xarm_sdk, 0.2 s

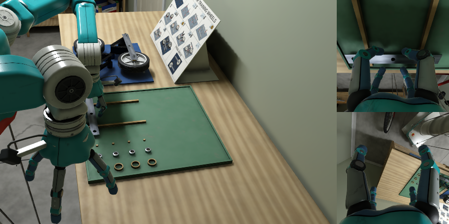R 460 -210 1174, -1 0 -100, -7 100 0, 126, tips 0 -73 123, 72 0 123, 0 72 123, -72 0 123. L 284 337 886, 0 0 -100, 95 -32 -1, 55, tips 0 34 123, 34 0 123, 0 -34 123, -34 0 123. Base. Camera 666 -617 1677, -10 79 -61, 98 19 9
right.set_servo_cartesian([460.2, -210.4, 1174.4, -179.9, -0.3, -176.0])
right.set_gripper_position(850)
right.move_thumb(0.0, -72.6, 123.2)
right.move_index(72.4, 0.0, 123.3)
right.move_middle(0.0, 72.4, 123.3)
right.move_ring(-72.4, 0.0, 123.3)
left.set_servo_cartesian([283.9, 336.8, 885.7, -179.7, -0.1, 71.6])
left.set_gripper_position(368)
left.move_thumb(0.0, 34.1, 123.2)
left.move_index(33.8, 0.0, 123.0)
left.move_middle(0.0, -33.9, 123.1)
left.move_ring(-34.0, 0.0, 123.5)
base.move(0.0, 0.0, 0.0)

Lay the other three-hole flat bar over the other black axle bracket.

right.set_servo_cartesian([459.9, -210.4, 1174.6, -179.9, -0.3, -176.0])
left.set_servo_cartesian([283.4, 336.5, 875.8, -180.1, -0.1, 71.6])
left.set_gripper_position(366)
left.move_thumb(0.0, 34.2, 123.1)
left.move_index(33.4, 0.0, 123.0)
left.move_middle(0.0, -33.4, 123.1)
left.move_ring(-34.2, 0.0, 123.4)
base.move(0.0, 0.1, 0.0)
